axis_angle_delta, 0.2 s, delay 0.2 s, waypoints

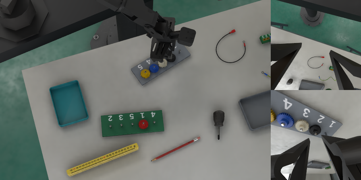R 431 -57 56, 24 28 -93, -74 67 1, 28. L 313 112 173, -5 1 -100, 5 100 1, 66. Camera 951 -413 1416, -31 13 -94, 42 91 -1

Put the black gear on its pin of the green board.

right position: -0.1 0.5 -1.8; rotation: 0.34 -0.59 0.73 0.6; gripper: 2.2
left position: 0.0 -0.1 -0.1; rotation: -0.43 -0.24 -0.87 0.7
